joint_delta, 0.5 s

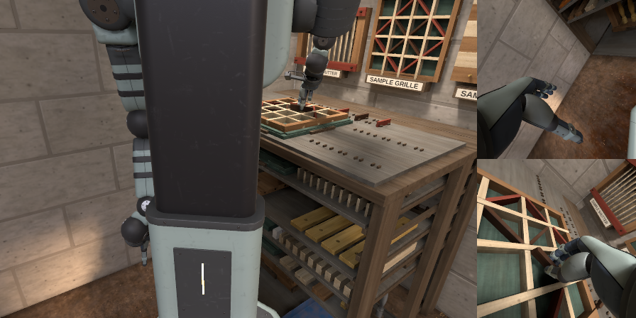R joints 125 20 5 113 3 28 -12, 525 -246 893, 7 7 -100, 99 -9 6, 3, tips 13 31 104, 21 46 105, 6 47 106, -8 36 47. L joints 24 1 9 53 34 66 42, 155 258 490, 7 3 -100, -90 -42 -7, 81, tips 13 10 103, 18 -89 104, 3 -89 105, -11 -90 102. Torso joints 768. Base. Camera -578 -86 1150, 91 6 -40, 7 -100 3

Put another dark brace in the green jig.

R486434531483618494599497t502519492i497491496m499491495r500500500 L501500500501500500500500 B500500500
